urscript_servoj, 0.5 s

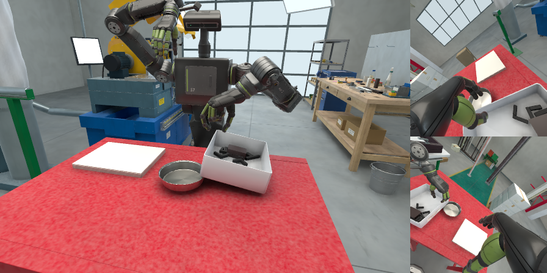R joints 142 29 -86 108 -74 96 -100, 357 -57 390, 0 0 -100, 100 0 0, 96, tips 15 -12 123, 21 106 124, 4 106 125, -13 107 122, -28 104 102. L joints 73 37 -48 74 103 -87 -47, 546 166 169, 0 -15 -99, -15 98 -15, 36, tips 15 -21 124, 24 -72 125, 6 -72 125, -10 -40 66, -22 -39 59. Torso joints 458. Camera 1216 278 399, -91 -20 -36, -22 97 1
servoj([2.4746, 0.5074, -1.5053, 1.8837, -1.2976, 1.6819, -1.7433]) # right
rq_move(0) # right
set_thumb([0.015, -0.012, 0.123]) # right
set_index([0.021, 0.106, 0.124]) # right
set_middle([0.004, 0.106, 0.125]) # right
set_ring([-0.013, 0.107, 0.122]) # right
set_little([-0.028, 0.104, 0.102]) # right
servoj([1.2816, 0.6532, -0.8295, 1.2982, 1.7897, -1.5179, -0.8153]) # left
rq_move(160) # left
set_thumb([0.015, -0.021, 0.124]) # left
set_index([0.024, -0.072, 0.125]) # left
set_middle([0.006, -0.072, 0.125]) # left
set_ring([-0.010, -0.040, 0.066]) # left
set_little([-0.022, -0.039, 0.059]) # left
set_torso([0.458])

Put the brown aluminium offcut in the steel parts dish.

servoj([2.4752, 0.5086, -1.5044, 1.8850, -1.2962, 1.6821, -1.7425]) # right
servoj([1.2933, 0.5700, -0.8400, 1.1582, 1.8023, -1.5763, -0.9940]) # left
rq_move(161) # left
set_ring([-0.010, -0.040, 0.065]) # left
set_little([-0.021, -0.039, 0.059]) # left
